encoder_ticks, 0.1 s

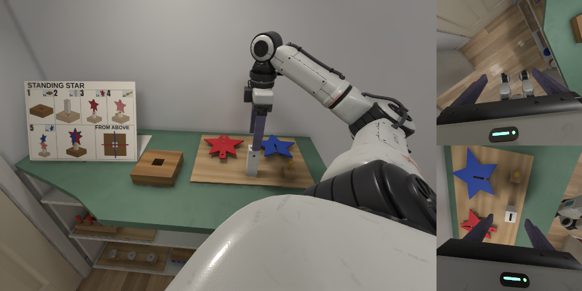R joints -53 75 78 101 85 -115 -30, 276 -584 155, 0 0 -100, -45 89 0, 90. L joints 119 12 -88 77 117 -104 69, 440 25 302, 0 0 -100, 0 -100 0, 128. Torso joints 343. Base. Head -60 35. Camera 114 -76 489, 41 -71 -57, -86 -50 0
1440,2907,2938,3197,3019,741,1704,90,3406,2186,1048,2921,3376,864,2828,128,343,0,0,2048,1367,2446

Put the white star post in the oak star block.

1439,2902,2932,3202,3017,748,1705,90,3406,2186,1048,2920,3376,864,2828,128,343,0,0,2048,1368,2447
